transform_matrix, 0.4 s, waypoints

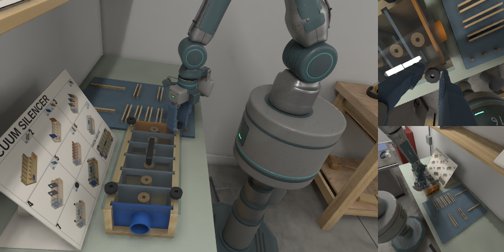R 396 120 127, 0 0 -100, -55 -83 0, 38. Base. Camera 353 820 621, 2 -81 -58, -98 -12 14
matrix: 0.832 -0.555 -0.003 0.396 -0.555 -0.832 0.002 0.120 -0.004 0.000 -1.000 0.127; gripper: 0.038
base: 0.000 0.000 0.000

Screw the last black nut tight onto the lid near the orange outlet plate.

matrix: 0.999 -0.045 0.001 0.404 -0.045 -0.999 -0.002 0.121 0.001 0.002 -1.000 0.127; gripper: 0.023
